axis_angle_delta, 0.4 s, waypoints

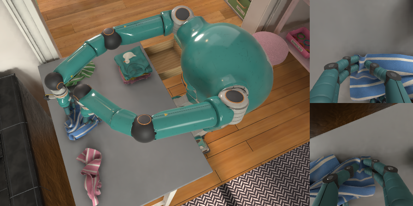R 693 -108 717, 0 -2 -100, -20 -98 2, 11, tips 0 -15 145, 12 13 147, -12 14 146. L 593 -14 717, -2 0 -100, 93 37 -2, 12, tips 0 15 144, 12 -13 146, -12 -13 146. Base. Camera 516 537 1740, -18 -46 -87, -94 33 2

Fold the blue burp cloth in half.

right position: 0.2 0.5 -0.2; rotation: -0.69 0.72 0.09 0.2; gripper: 0.0; thumb: 0.0 0.7 0.0; index: 0.0 -0.8 0.0; middle: 0.0 -0.8 0.0
left position: 0.6 0.3 -0.4; rotation: 0.34 0.94 -0.07 0.2; gripper: 0.0; thumb: 0.0 -0.6 0.1; index: 0.0 0.6 0.0; middle: 0.0 0.6 0.0
base: 0.0 0.0 0.0
